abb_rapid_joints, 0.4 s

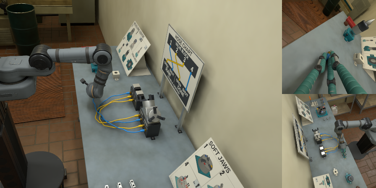R joints 9 1 76 121 -68 -62 85, 472 166 20, 4 80 -59, 2 59 81, 16. Torso joints 877. Base. Camera 325 -1077 1025, 29 72 -63, 95 -29 11
MoveAbsJ [9.5,0.9,76.4,120.7,-68.2,-62.2,85.2], vmax, fine, tool0;
g_MoveTo 16.2;
Set_torso [877.2];
Set_base [0.0,0.0,0.0];

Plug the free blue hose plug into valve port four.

MoveAbsJ [9.2,0.9,72.9,123.9,-67.5,-61.4,85.0], vmax, fine, tool0;
g_MoveTo 0.0;
Set_base [0.1,0.0,0.0];
